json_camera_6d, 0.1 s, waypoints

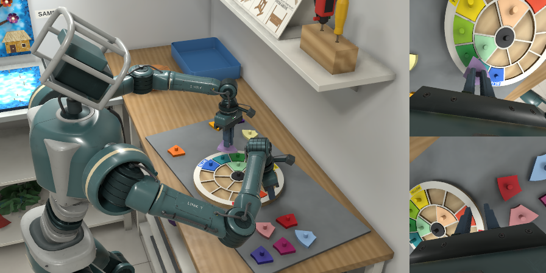R 210 178 1738, 23 69 68, 25 63 -73, 28. L 85 22 1932, 2 89 46, -60 38 -70, 11. Base. Camera 1179, 1 -84 -55
{"right": {"position": [0.210, 0.178, 1.738], "rotation": [0.939, -0.343, 0.026, 0.252, 0.633, -0.732], "gripper": 0.028}, "left": {"position": [0.085, 0.022, 1.932], "rotation": [0.797, 0.266, -0.543, -0.604, 0.377, -0.702], "gripper": 0.011}, "base": [0.000, 0.000, 0.000]}

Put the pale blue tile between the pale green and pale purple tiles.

{"right": {"position": [0.250, 0.214, 1.688], "rotation": [0.988, -0.155, -0.022, 0.082, 0.629, -0.773], "gripper": 0.028}, "left": {"position": [0.078, 0.054, 1.887], "rotation": [0.417, 0.332, -0.846, -0.906, 0.083, -0.414], "gripper": 0.000}, "base": [0.000, 0.000, 0.000]}
